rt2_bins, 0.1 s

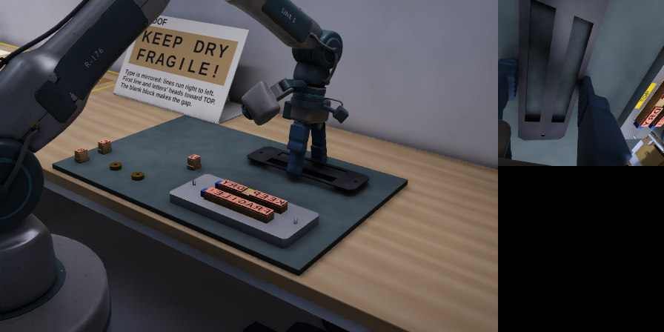R 623 -95 35, -21 -1 -98, -98 -4 21, 82. Base. Camera -260 -699 523, 70 58 -41, 64 -77 1

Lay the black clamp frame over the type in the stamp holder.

0 128 128 135 128 129 128 52 128 128 128
